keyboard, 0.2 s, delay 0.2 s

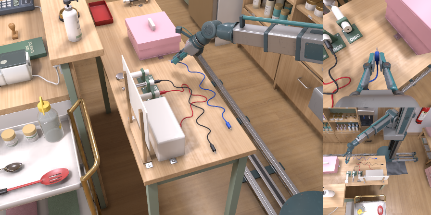R 35 925 1280, -64 75 17, 25 -1 97, 11. Camera 988, -2 69 72, 100 3 0

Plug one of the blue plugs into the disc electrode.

> a9 s9 q8 x11
